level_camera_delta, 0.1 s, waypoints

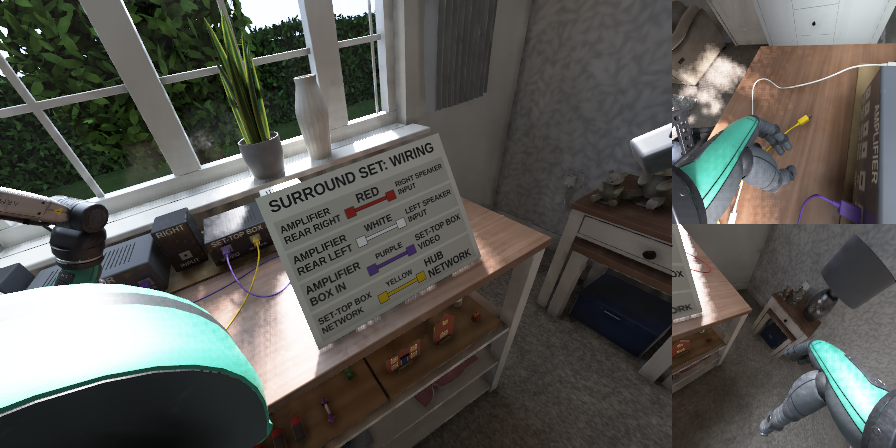R 336 266 184, 0 100 0, 71 0 70, 96, tips 15 -12 123, 21 106 124, 4 106 125, -13 107 122, -28 104 102. L -535 359 342, -15 93 34, 38 -26 89, 22, tips 15 -28 124, 24 -65 125, 7 -66 125, -10 -40 66, -22 -39 59. Base. Head 46 25. Camera 463, -9 55 83, 99 17 0

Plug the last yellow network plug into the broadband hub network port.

R500500500499500500500t500500500 L470495455481481520501t500500499i499499500m501500500r500500500l501500499 B500500500 E503502
